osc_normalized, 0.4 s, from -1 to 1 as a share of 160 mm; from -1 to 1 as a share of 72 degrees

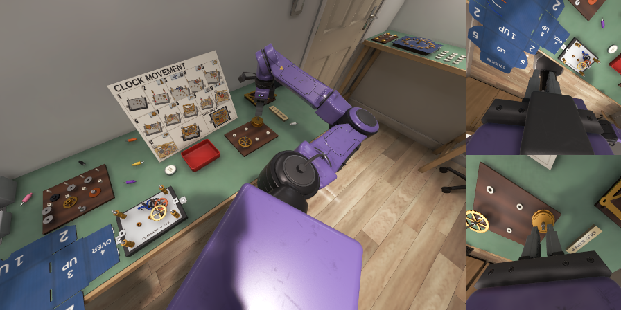R 278 -603 87, 0 0 -100, 32 -95 0, 17. L 406 156 316, 0 1 -100, 0 -100 -1, 18. Base. Head -59 54. Camera 88 -63 529, 30 -50 -81, -86 -52 0

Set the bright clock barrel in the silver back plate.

[0.006, 0.001, -0.130, 0.000, 0.000, 0.000, 0.65, 0.000, 0.000, 0.000, 0.000, 0.000, 0.000, 0.61, 0.000, 0.000, 0.000, 0.000, 0.000]
